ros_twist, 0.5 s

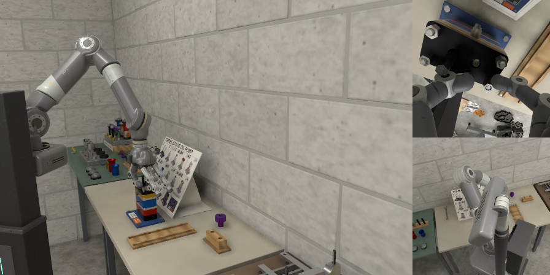R 195 -399 143, 0 0 -100, -42 -91 0, 22, tips 0 -22 158, 30 124 157, 0 23 161, -30 124 157. Base. Camera -1094 -1045 645, 94 27 -21, 27 -96 -3

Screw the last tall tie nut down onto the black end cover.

twist: {linear: {x: -0.042, y: -0.037, z: 0.001}, angular: {x: 0.00, y: 0.00, z: 0.00}}
gripper: {position: 0.016}
thumb: {thumb_x: 0.000, thumb_y: 0.000, thumb_z: 0.000}
index: {index_x: 0.000, index_y: 0.000, index_z: 0.000}
middle: {middle_x: 0.000, middle_y: -0.002, middle_z: -0.001}
ring: {ring_x: 0.000, ring_y: 0.000, ring_z: 0.000}
cmd_vel: {linear: {x: 0.000, y: 0.000}, angular: {z: 0.000}}
